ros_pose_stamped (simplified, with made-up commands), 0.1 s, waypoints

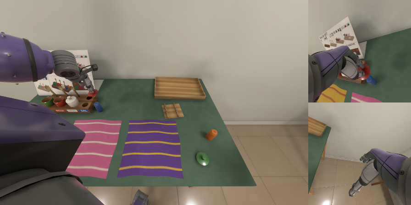R 458 -440 313, 0 0 -100, 100 0 0, 96, tips 15 -12 123, 21 106 124, 4 106 125, -13 107 122. L 350 539 167, 0 -1 -100, -49 -87 1, 7, tips 15 -33 124, 23 -54 125, 7 -56 126, -10 -43 55. Base. Head 28 48. Camera 137 37 536, 59 31 -74, 47 -88 0
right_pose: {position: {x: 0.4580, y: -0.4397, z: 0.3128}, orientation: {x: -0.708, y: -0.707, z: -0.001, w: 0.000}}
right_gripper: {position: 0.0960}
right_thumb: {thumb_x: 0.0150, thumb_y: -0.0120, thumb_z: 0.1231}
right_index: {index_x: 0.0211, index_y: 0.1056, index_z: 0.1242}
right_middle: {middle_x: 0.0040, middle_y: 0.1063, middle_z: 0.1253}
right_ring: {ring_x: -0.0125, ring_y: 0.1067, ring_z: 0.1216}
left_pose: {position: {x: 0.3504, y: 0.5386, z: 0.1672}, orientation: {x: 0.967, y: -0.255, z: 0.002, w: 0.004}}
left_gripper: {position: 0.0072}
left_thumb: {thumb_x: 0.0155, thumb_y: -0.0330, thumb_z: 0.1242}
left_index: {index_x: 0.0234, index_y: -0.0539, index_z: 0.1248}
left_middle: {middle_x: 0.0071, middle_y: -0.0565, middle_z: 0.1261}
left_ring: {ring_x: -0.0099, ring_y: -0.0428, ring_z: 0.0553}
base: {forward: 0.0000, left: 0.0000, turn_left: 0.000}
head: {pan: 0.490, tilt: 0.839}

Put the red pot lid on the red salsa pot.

right_pose: {position: {x: 0.4580, y: -0.4393, z: 0.3123}, orientation: {x: -0.707, y: -0.707, z: 0.000, w: 0.000}}
left_pose: {position: {x: 0.3339, y: 0.5618, z: 0.1755}, orientation: {x: 0.973, y: -0.229, z: 0.001, w: 0.002}}
left_gripper: {position: 0.0000}
left_thumb: {thumb_x: 0.0155, thumb_y: -0.0432, thumb_z: 0.1213}
left_index: {index_x: 0.0226, index_y: -0.0503, index_z: 0.1240}
left_middle: {middle_x: 0.0062, middle_y: -0.0499, middle_z: 0.1233}
left_ring: {ring_x: -0.0099, ring_y: -0.0429, ring_z: 0.0552}
base: {forward: 0.0000, left: -0.0001, turn_left: 0.000}
head: {pan: 0.496, tilt: 0.828}
